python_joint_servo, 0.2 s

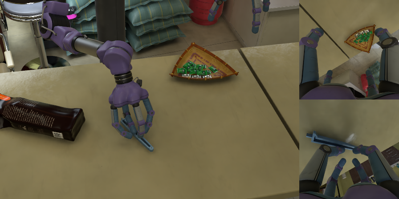R joints 17 29 89 45 -90 46, 690 -504 867, 50 -18 -85, 80 -29 53, 41, tips 0 -32 180, 29 0 179, 0 29 178, -28 0 178. L joints 78 -23 36 61 -155 150, 729 -27 1154, 0 0 -100, -46 -89 0, 195, tips 0 110 179, 110 0 179, 0 -110 179, -110 0 179. Camera 1285 -1109 1848, -48 53 -70, 73 69 3
right.servo_j([0.297, 0.498, 1.548, 0.778, -1.573, 0.795])
right.gripper.move(0.041)
right.move_thumb(0.000, -0.032, 0.180)
right.move_index(0.029, 0.000, 0.179)
right.move_middle(0.000, 0.029, 0.178)
right.move_ring(-0.028, 0.000, 0.178)
left.servo_j([1.368, -0.410, 0.631, 1.068, -2.707, 2.616])
left.gripper.move(0.195)
left.move_thumb(0.000, 0.110, 0.179)
left.move_index(0.110, 0.000, 0.179)
left.move_middle(0.000, -0.110, 0.179)
left.move_ring(-0.110, 0.000, 0.179)

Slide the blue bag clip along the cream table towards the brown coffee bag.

right.servo_j([0.302, 0.505, 1.562, 0.797, -1.602, 0.805])
right.gripper.move(0.048)
right.move_thumb(0.000, -0.039, 0.182)
right.move_middle(0.000, 0.029, 0.179)
right.move_ring(-0.029, 0.000, 0.178)
